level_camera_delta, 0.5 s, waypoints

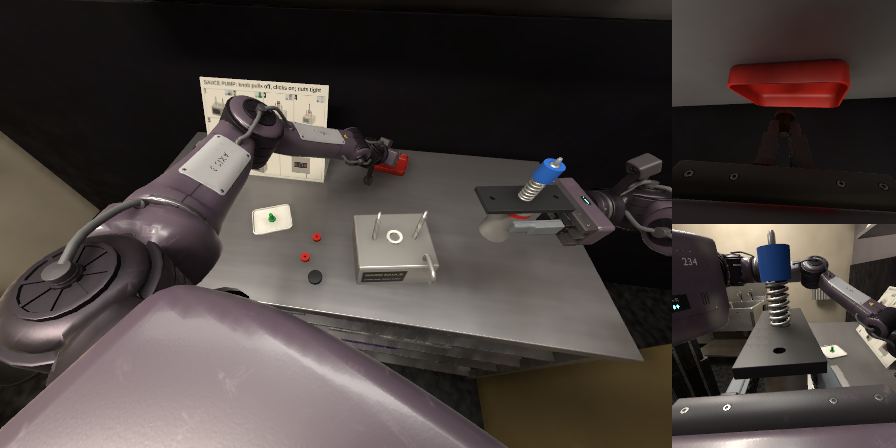R 291 316 253, -100 3 -3, -3 0 100, 48. L 191 536 700, 49 53 69, -81 0 58, 11. Base. Camera 608, 0 81 59, 100 0 0

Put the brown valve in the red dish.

R500499500500500500482 L500531500500500500490 B500500500
